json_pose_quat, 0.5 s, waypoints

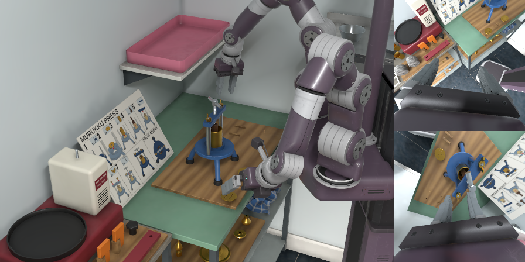R 337 -380 344, 12 -10 -99, 94 33 8, 36. L 327 241 350, 40 -55 -73, -91 -31 -26, 94. Base. Camera 472 1498 1269, -1 -86 -50, -100 2 0
{"right": {"position": [0.337, -0.380, 0.344], "rotation": [0.078, 0.579, 0.812, -0.008], "gripper": 0.036}, "left": {"position": [0.327, 0.241, 0.350], "rotation": [0.099, 0.728, -0.580, 0.351], "gripper": 0.094}, "base": [0.000, 0.000, 0.000]}

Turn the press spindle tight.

{"right": {"position": [0.289, -0.400, 0.350], "rotation": [0.171, 0.487, 0.856, -0.043]}, "left": {"position": [0.326, 0.242, 0.350], "rotation": [0.098, 0.728, -0.580, 0.352]}}
